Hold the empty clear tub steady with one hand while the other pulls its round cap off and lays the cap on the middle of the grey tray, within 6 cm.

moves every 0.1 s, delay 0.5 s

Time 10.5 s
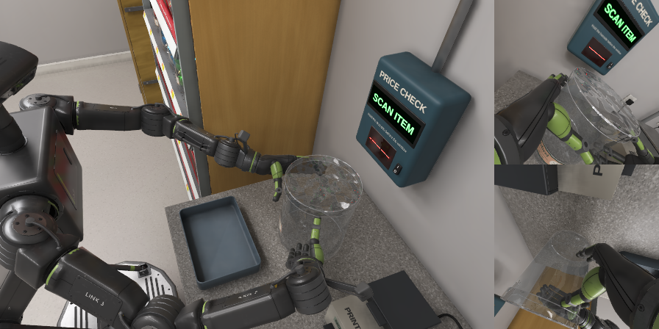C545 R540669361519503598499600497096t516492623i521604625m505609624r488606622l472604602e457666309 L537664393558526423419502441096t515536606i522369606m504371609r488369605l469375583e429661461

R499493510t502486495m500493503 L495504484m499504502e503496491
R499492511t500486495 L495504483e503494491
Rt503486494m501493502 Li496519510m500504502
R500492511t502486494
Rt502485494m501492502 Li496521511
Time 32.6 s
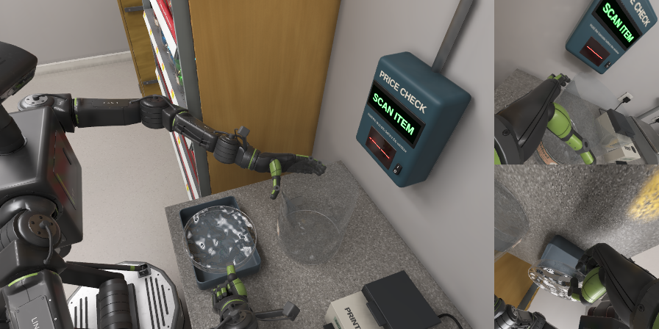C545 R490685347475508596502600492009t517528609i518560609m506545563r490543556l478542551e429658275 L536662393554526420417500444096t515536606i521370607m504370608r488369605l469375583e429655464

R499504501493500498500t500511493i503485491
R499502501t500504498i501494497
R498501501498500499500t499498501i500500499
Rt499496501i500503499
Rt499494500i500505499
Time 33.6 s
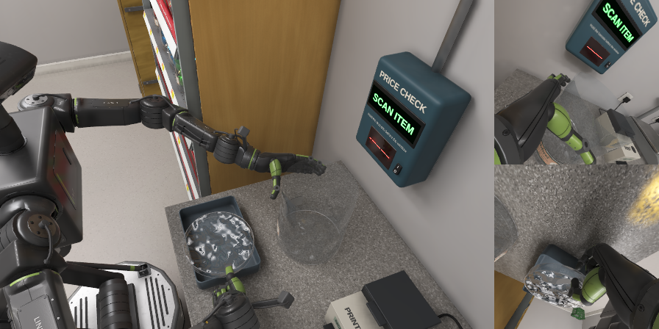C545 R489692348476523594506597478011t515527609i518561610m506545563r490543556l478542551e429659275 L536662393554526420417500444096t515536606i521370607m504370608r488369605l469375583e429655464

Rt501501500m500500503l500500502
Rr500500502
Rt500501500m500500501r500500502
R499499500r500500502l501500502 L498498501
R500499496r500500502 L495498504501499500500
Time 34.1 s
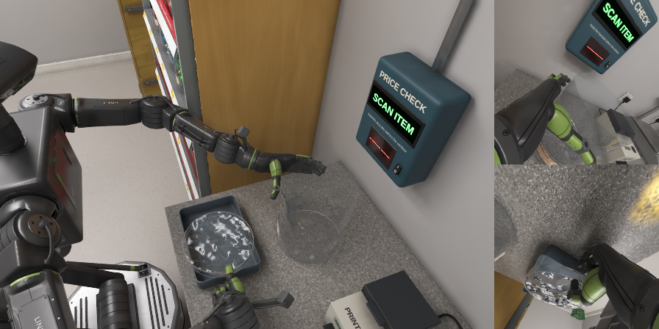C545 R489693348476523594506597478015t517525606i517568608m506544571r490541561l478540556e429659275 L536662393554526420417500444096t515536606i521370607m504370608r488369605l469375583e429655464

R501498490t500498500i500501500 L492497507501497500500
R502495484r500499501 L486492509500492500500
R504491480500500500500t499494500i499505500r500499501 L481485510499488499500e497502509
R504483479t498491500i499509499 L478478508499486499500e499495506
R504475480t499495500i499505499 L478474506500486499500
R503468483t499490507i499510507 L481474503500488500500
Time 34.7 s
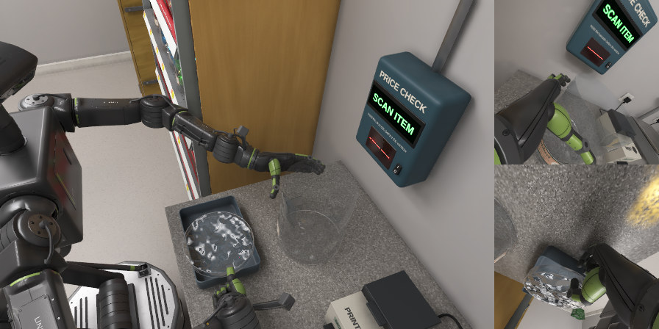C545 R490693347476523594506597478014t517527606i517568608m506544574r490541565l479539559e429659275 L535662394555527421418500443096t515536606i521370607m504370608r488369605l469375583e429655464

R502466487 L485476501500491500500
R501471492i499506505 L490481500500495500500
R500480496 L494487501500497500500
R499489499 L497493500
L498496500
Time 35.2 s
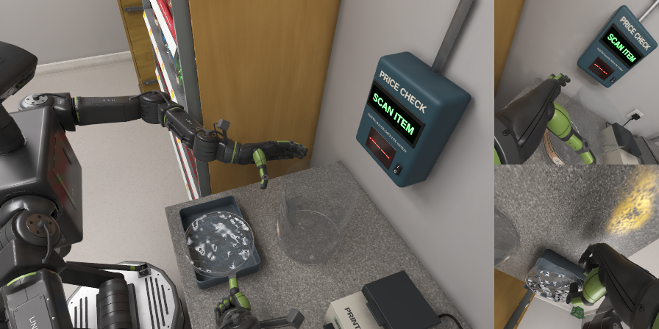C545 R493683335476523594506597478028t516517608i516577610m506544574r490540566l479539559e429655274 L525652399573526437434500424096t515536606i521370607m504370608r488369605l469375583e428654469

hold
hold
hold
hold
hold
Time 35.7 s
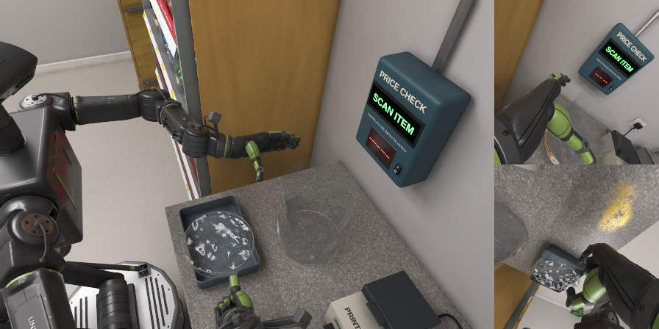C545 R493674333476523594506597478037t515511613i515583615m506544574r490540566l479539559e430654275 L523646398576526441439500421096t515536606i521370607m504370608r488369605l469375583e429651467

hold
hold
hold
hold
hold
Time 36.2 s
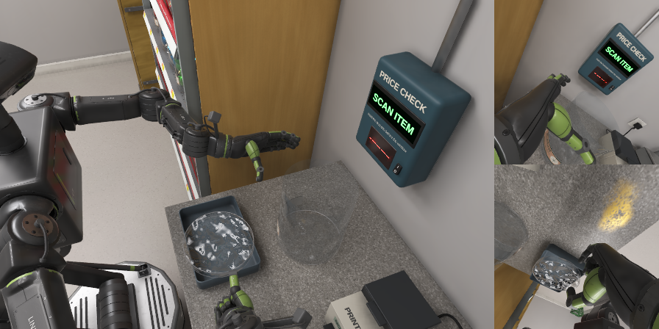C545 R493674333476523594506597478037t515511613i515583615m506544574r490540566l479539559e430654275 L523646398576526441439500421096t515536606i521370607m504370608r488369605l469375583e429651467

hold
hold
hold
hold
hold
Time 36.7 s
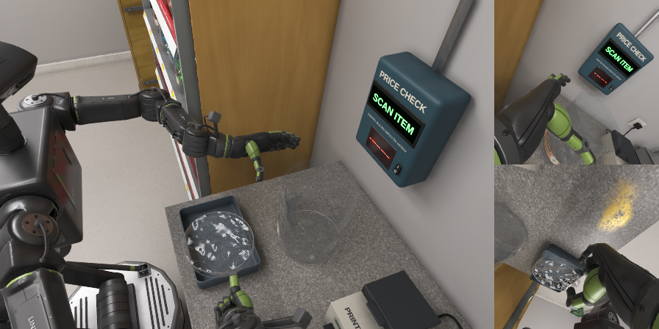C545 R493674333476523594506597478037t515511613i515583615m506544574r490540566l479539559e430654275 L523646398576526441439500421096t515536606i521370607m504370608r488369605l469375583e429651467

done
